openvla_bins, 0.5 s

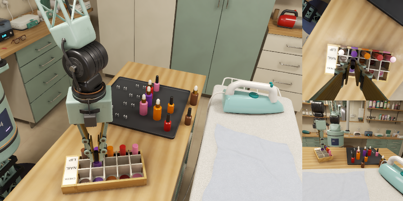R -180 174 821, -5 81 58, 99 -5 15, 15. Camera 729, 4 -81 -58

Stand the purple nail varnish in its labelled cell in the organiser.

128 136 134 128 126 127 43
